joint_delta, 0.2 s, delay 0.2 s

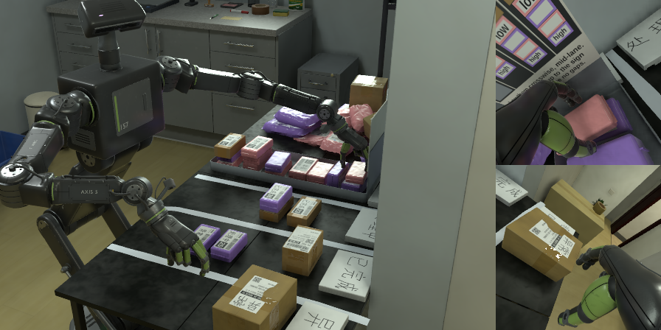R joints 68 64 -73 99 57 -53 36, 560 -325 185, 8 1 -100, 99 9 8, 84, tips 15 -3 125, 23 96 125, 6 96 125, -10 40 66, -21 39 59. L joints 60 57 -66 48 78 -39 1, 602 556 92, 5 1 -100, -98 -20 -5, 69, tips 16 -6 125, 24 -89 125, 6 -91 125, -10 -40 66, -22 -39 59. Torso joints 414. Base. Camera 1380 -1248 1073, -51 74 -45, 83 56 -2

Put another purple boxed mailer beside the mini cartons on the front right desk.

R499502500500501502499501t500500500i500501501m500500500r500500500l501500500 L484573505605479498555502t499502499i500500500m500501500r500500500l500500500 B500500500
